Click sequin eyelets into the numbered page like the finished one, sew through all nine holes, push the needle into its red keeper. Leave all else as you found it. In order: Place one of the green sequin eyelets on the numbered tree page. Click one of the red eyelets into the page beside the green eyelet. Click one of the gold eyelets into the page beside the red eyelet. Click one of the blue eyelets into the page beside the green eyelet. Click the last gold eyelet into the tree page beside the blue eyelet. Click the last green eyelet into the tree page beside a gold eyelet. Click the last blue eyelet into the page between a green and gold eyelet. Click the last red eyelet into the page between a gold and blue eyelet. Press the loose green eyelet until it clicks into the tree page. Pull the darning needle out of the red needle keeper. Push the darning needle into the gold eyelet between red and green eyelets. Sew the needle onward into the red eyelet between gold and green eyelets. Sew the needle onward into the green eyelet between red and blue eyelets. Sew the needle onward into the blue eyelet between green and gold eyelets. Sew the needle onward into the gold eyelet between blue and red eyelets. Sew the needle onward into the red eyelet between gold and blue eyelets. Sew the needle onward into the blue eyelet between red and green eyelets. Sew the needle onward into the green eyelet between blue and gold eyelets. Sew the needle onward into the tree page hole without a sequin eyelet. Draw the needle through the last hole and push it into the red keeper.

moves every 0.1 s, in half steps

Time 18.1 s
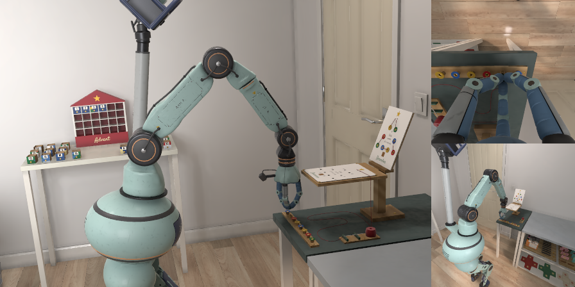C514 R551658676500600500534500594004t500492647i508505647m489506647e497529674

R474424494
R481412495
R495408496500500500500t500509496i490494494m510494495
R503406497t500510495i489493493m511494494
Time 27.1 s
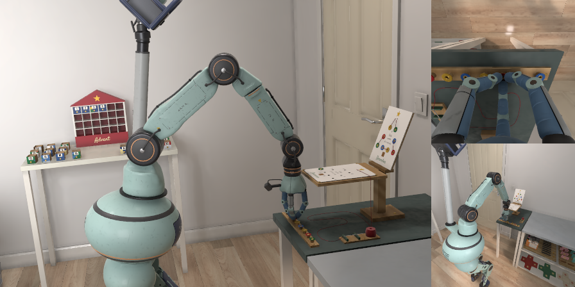C514 R556666668500600500534500594004t500490646i509505646m491504646e502534670

Ri491495495m510495495
Rt500507497i489494495m511494495
Rt500508497i488494494m512494494
Rm512494493
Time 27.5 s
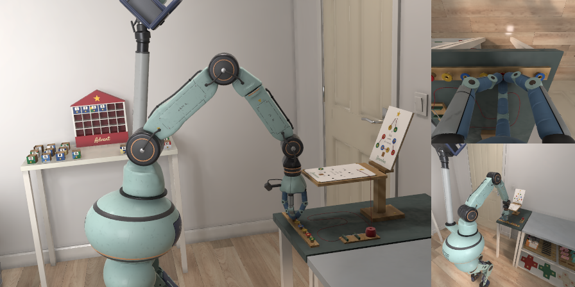C514 R556666668500600500534500594004t500490646i509505647m492504647e502534670

Rt500508496
hold
R500502500
R500494500
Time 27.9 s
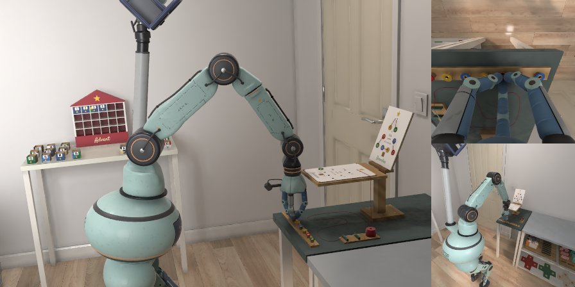C514 R556666668500600500534500594004t500490646i509505647m492504647e502534670

R497484500
R488470498
R480458496
R475434495
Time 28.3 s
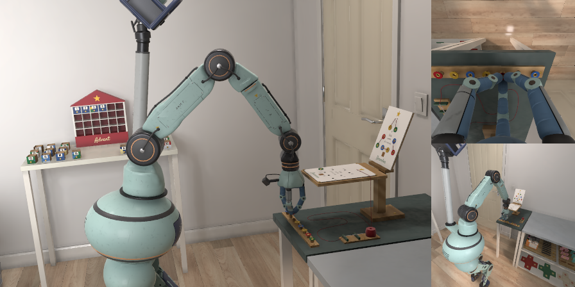C514 R553660668500600500534500594004t500490646i509505647m492504647e497530670

R474412494
R483402496
R496398499
R507398501
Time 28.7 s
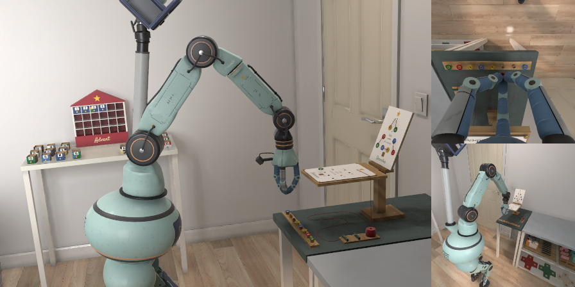C514 R550639667501600500534500594004t500490646i509505647m492504647e484518670

R520400504
R546418507500500503500
R575440513
R595472517
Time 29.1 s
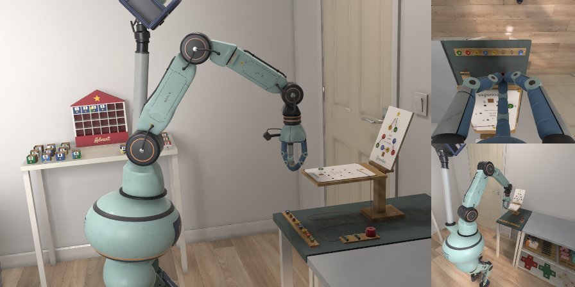C514 R559620668500600500534500594004t500490646i509505647m492504647e482517671

R602496518
R604504519
R600506518501500498500
R585508517
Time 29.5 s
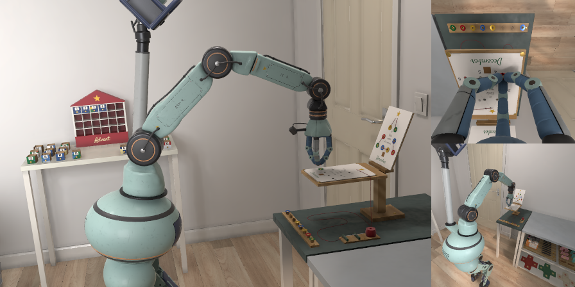C514 R581619673499600500534500594004t500490646i509505647m492504647e499531672

R568512512
R542516506
R520518504
R509510502
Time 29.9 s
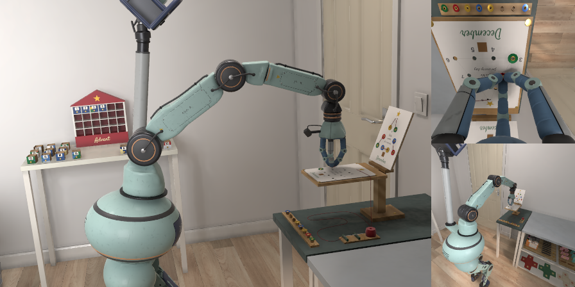C514 R591622674499600500534500594004t500490646i509505647m492504647e507541673

hold
hold
hold
hold
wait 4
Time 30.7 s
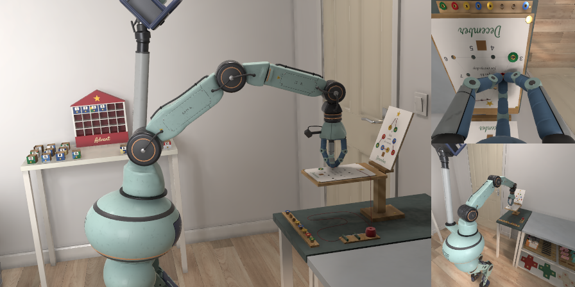C514 R592623675500600500534500594004t500490646i509505647m492504647e507541673

R500508500
R500514503
R502514501
R500514500
